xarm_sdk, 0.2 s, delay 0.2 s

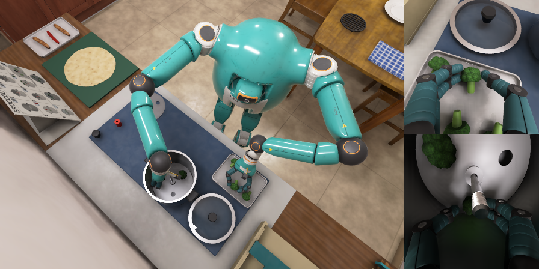R 577 -235 82, 2 -13 -99, 100 4 1, 45, tips 0 -32 145, 12 31 146, -12 30 146. L 502 85 49, 63 -9 -77, -10 -99 3, 33, tips 0 25 145, 12 -23 146, -12 -27 147. Base. Camera 731 -32 1028, -39 -10 -92, -33 94 4
right.set_servo_cartesian([577.0, -235.2, 81.7, 179.4, 7.8, 92.5])
right.set_gripper_position(303)
right.move_thumb(0.0, -31.6, 145.0)
right.move_index(11.5, 30.7, 146.1)
right.move_middle(-11.5, 30.2, 145.9)
left.set_servo_cartesian([502.1, 84.6, 49.3, 177.9, -39.2, -4.5])
left.set_gripper_position(224)
left.move_thumb(0.0, 25.4, 145.0)
left.move_index(11.5, -23.3, 145.6)
left.move_middle(-11.5, -26.5, 146.6)
base.move(0.0, 0.0, 0.0)

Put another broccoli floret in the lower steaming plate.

right.set_servo_cartesian([576.0, -234.6, 157.1, 179.4, 7.3, 91.4])
right.set_gripper_position(343)
right.move_thumb(0.0, -35.8, 146.0)
right.move_index(11.5, 34.8, 147.0)
right.move_middle(-11.5, 34.6, 146.6)
left.set_servo_cartesian([501.3, 81.5, 103.9, 171.9, -41.7, -12.7])
left.set_gripper_position(125)
left.move_thumb(0.0, 20.4, 144.0)
left.move_index(11.5, -21.3, 145.6)
left.move_middle(-11.5, -19.5, 145.6)
base.move(0.1, 0.1, 0.0)
